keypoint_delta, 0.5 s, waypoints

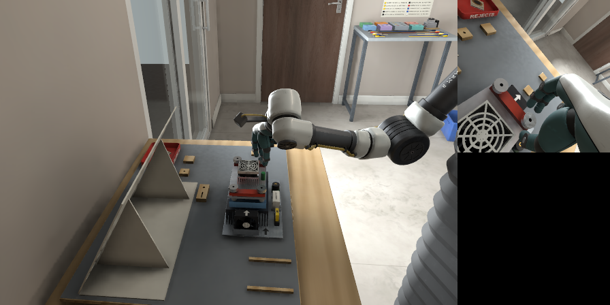R 83 509 809, 0 100 -1, -24 1 97, 35, tips 15 22 124, 24 72 125, 7 71 125, -10 41 66, -21 39 59. Base. Camera 1466, -1 52 85, 100 2 0

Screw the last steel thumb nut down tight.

R502458497509499504488499497t500500500i500500500r500500500l500500500 B500500500
